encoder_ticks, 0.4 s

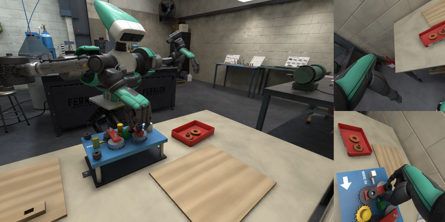R joints 136 88 -120 114 91 -60 5, 486 -343 137, -1 -1 -100, 93 38 -1, 17, tips 15 24 124, 16 70 126, 6 43 73, -10 41 64, -22 39 58. L joints 91 78 -46 139 85 -97 57, 379 228 252, 1 0 -100, -100 0 -1, 96, tips 15 12 123, 21 -106 124, 4 -106 125, -13 -107 122, -28 -104 102. Torso joints 227. Base. Camera 822 -707 383, -49 79 -36, 84 54 3
3591,3045,684,3345,3083,1366,2102,17,15,24,124,16,70,126,6,43,73,-10,41,64,-22,39,58,3089,2931,1530,3627,3015,944,2701,96,15,12,123,21,-106,124,4,-106,125,-13,-107,122,-28,-104,102,227,0,0,2048

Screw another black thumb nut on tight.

3491,2916,732,3092,3508,1228,1359,17,16,24,124,15,70,126,6,43,75,-10,41,66,-21,39,59,3089,2931,1529,3627,3015,944,2700,96,15,12,123,21,-106,124,4,-106,125,-13,-107,122,-28,-104,102,227,0,0,2048
